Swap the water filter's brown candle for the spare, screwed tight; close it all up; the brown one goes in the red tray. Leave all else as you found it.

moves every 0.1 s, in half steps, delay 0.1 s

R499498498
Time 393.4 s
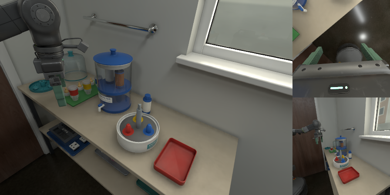C533 R433568355500600500543500410110e355528309

R499494498
R499486498e500488500
R498474497e500472500
R498462497e500462500
R499454498e503462500
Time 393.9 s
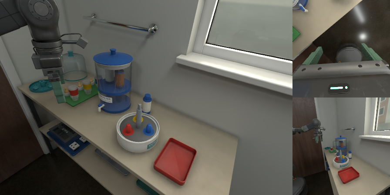C533 R433563355500600500543500410110e355523309

R499444498e505462503
R499450498e504462502
R499456498e501460502
R499460498e500458500
R498454497e500458500
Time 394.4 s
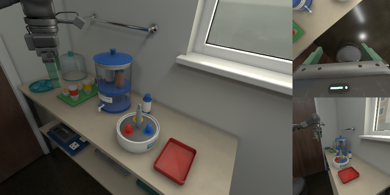C533 R433550355500600500543500410110e355512310

R498456497e500460500
R499458498e501460502
R499460498e501458502
R499456498e500458500
R498454497e502458499
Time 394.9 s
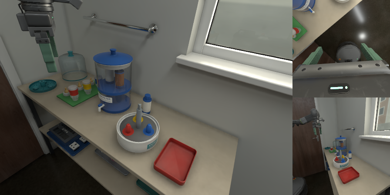C533 R433539355500600500543500410110e355500310

R499456496e503460500
R499458496e503460500
R499458498e501460502
R499460498e500458500
R499470498e499456498
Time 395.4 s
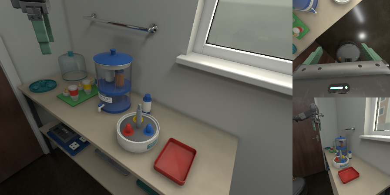C533 R433528355500600500543500410110e355489309

R498482497e499472498
hold
hold
hold
hold
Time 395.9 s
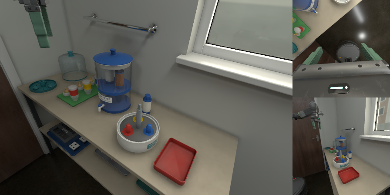C533 R433526355500600500543500410110e355485309

B501500500
B505498500
B512496500
B521494500
B528492500
B535489500
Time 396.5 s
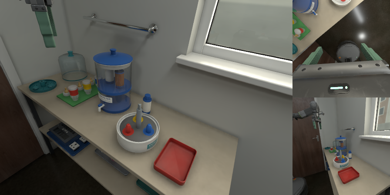C533 R439525356500600500543500410110e363485310

B541487500
B546486500
B551484500
R499498498 B556483500
B560482500
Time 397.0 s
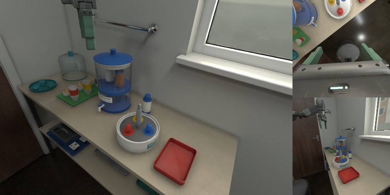C533 R465525358500600500543500410110e391485312

B563481500
B566479500
B568479500
B568479500
B567479500
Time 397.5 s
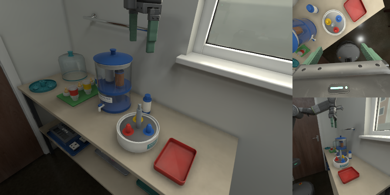C533 R503526361500600500543500410110e428485316

B567480500
B565480500
B563481500
B559482500
B555483500
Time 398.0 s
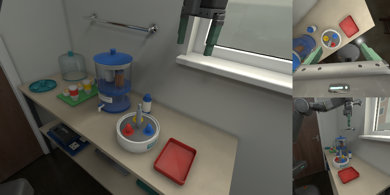C533 R536526364500600500543500410110e458485318

B550484500
B545486500
B539488500
B533490500
B526492500
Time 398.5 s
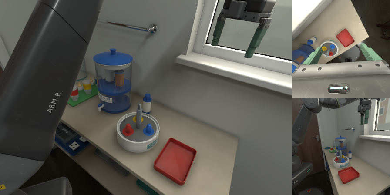C533 R566526367500600500543500410110e489485321

B519494500
B511497500
hold
hold
hold
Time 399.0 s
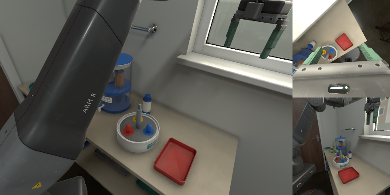C533 R573526367500600500543500410110e494485321

hold
R497500500
R484496505500496500500
R465492517500490500500
R439496532502482499500
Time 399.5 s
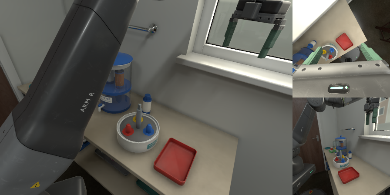C533 R571525369500600500545500411110e492484321

R417500547502476499500
R401502555500472500500
R394506560500472500500
R392506559500472500500
R392506559500472500500
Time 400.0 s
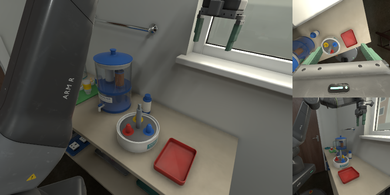C533 R546526383500600500564500424110e476476321

R394508560500470500500
R393508558501470502500
R393508558501472502500
R393506558501472502500
R392508559500472500500
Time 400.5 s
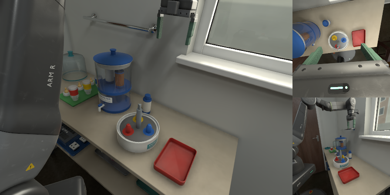C533 R517529400500600500583500444110e463474325

R392508559500472500500
R393508558501472502500
R396508558501472502500
R394510560500472500500
R392510559500472500500
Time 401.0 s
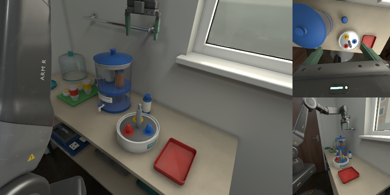C533 R488532417500600500595500468110e452476332

R393508558501472502500
R396508558501470502500
R401512555501472502500
R411516549501474502500
R439522532500480500500
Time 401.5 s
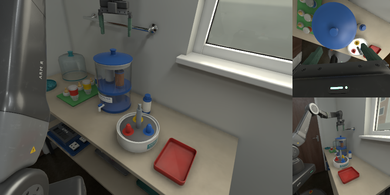C533 R460535433500600500600500494110e442483343

R465524517500486500500
R487514505
R497504500501498502500
hold
hold
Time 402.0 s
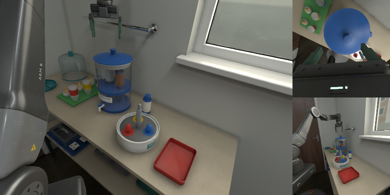C533 R453539437500600500600500503110e440485346

hold
hold
R500496497
R499496496
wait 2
R500498497
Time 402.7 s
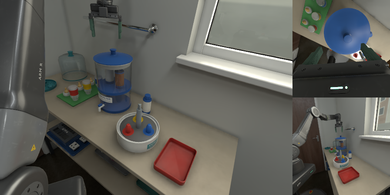C533 R453539437500600500600500503110e440485345

hold
R506508498500500500460
R516522500500500500460
R525538503500500500460
R529550505
R525552503502500499464
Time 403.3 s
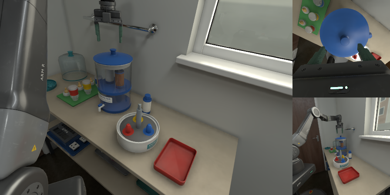C533 R458546438500600500600500503071e442486347

R513548500
R503540498
R500534497
R502524499
R500510497
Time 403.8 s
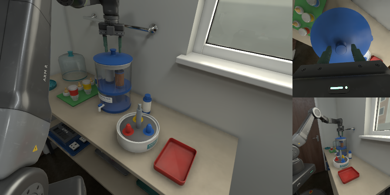C533 R459557438500600500600500503056e442487348

hold
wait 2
R499498498500500500460
R499498498500500500460
R500500497500500500460
hold
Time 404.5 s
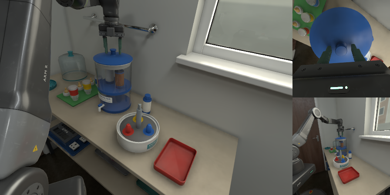C533 R459557438500600500600500503046e442487348

R500498497500500500465
hold
R500494497
R500474497500502500500
R502454496500506500500
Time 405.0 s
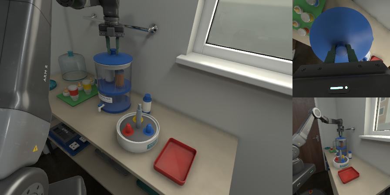C533 R459556438500600500600500503031e442487347

R513452487500508500500
R532462475500508500500
R558478454501510502500
R580490437500512500500
R593496427500514500500
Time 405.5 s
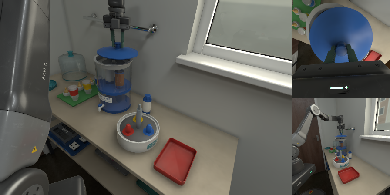C533 R471548430500600500600500494031e447481340

R598498424500514500500
R599498422500514500500
R599498422499514498500
R601502424499514498500
R602506426500514500500
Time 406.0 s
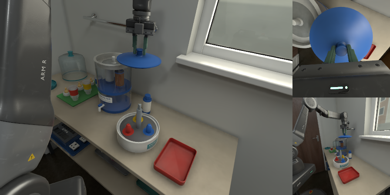C533 R496548411500600500598500482031e455475329

R602516433500516500500
R603528440499516498500
R600548455499516498500
R591560470500516500500
R569556487500512500500
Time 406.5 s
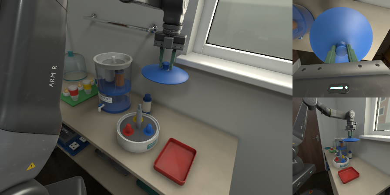C533 R526559396499600500594501466031e469476326

R546544497500508497500
R528536501500506497500
R521534501500506500500
R531552504500508500500
R543578510500510500500
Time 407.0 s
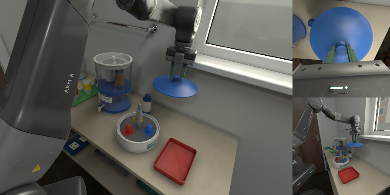C533 R536571396500600500591500459031e477482332

R544598511500512500500
R539610510502514499500
R526616507502514499500
R514618505502514499500
R505618503502512499500
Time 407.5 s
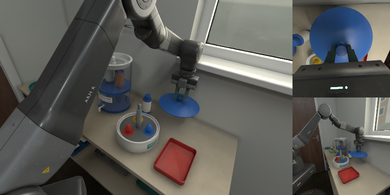C533 R545602399500600500585500448031e487497343

R502610503500510500500
R498586501
R499556498
R498526497
hold
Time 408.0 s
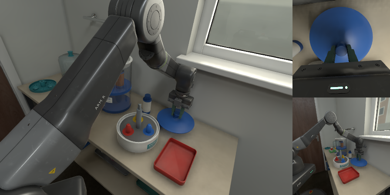C533 R545623400500600500583500444031e492507350

hold
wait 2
R499508498502500499500
R500520497
R500526497
R500524497
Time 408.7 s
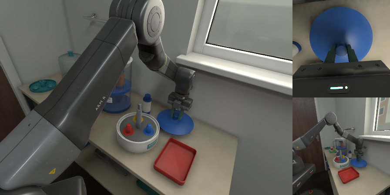C533 R545626400500600500583500444031e493509351

R499512498
R499502498
hold
hold
R499498498500500500525
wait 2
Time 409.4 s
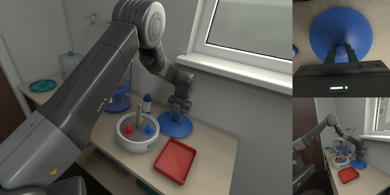C533 R545629400500600500583500444031e493510352

hold
hold
hold
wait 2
R499472496500498500490
R498442497500494500500
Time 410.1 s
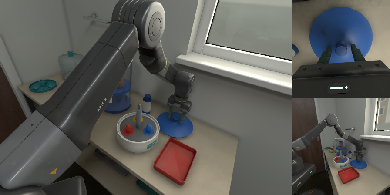C533 R545627400500600500583500445056e493509351

R494412499500490500500
R487394505500488500500
R473386511500486500500
R460392514500486500500
R455410514500488500500
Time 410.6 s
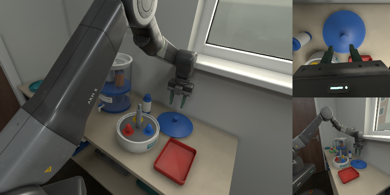C533 R540600402500600500589500455046e484495344

R451428515500490500500
R445430520500488500500
R435424528501488502500
R425420533501488502500
R416422535498486501500
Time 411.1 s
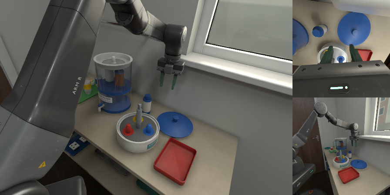C533 R526582408500600501593500463046e475488340

R411426536500486500500
R410430537500486500500
R408432539500486500500
R404434539500488500500
R404436540501488502500
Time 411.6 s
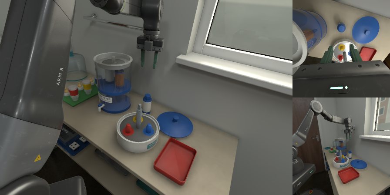C533 R499561421501600500597499477046e459482339

R402440541501486502500
R401444542500484500500
R398450542500484500500
R401464542500484500500
R407480540501484502500
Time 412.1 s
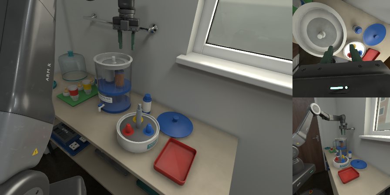C533 R474547431501600500599499490046e450482341

R425504531501484502500
R449524519500486500500
R473538511500490500500
R488540504501492502500
R496526498
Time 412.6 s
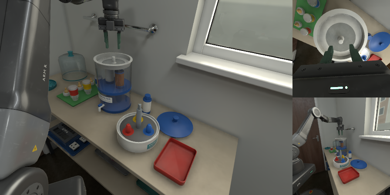C533 R459553438500600500600500503046e442486347

hold
R500498497
hold
R500502497
R500516497
R502532499497500500500
